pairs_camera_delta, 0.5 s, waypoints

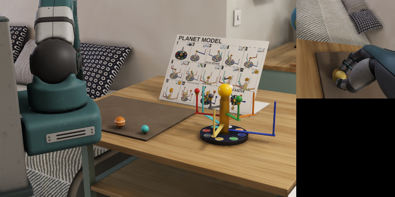R -278 41 1672, 3 96 28, -9 -28 96, 22, tips 15 26 124, 24 64 126, 7 62 125. Base. Camera 1372, -3 -96 -29

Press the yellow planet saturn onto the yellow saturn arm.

position x=+2 y=-13 z=-7 rotation rx=-0.2 ry=+0.3 rz=+0.1 grip=-14 thumb thumb_x=+0 thumb_y=+9 thumb_z=-2 index index_x=-1 index_y=-7 index_z=-2 middle middle_x=-1 middle_y=-4 middle_z=-1 | base forward=+0 left=+0 turn_left=+0.0
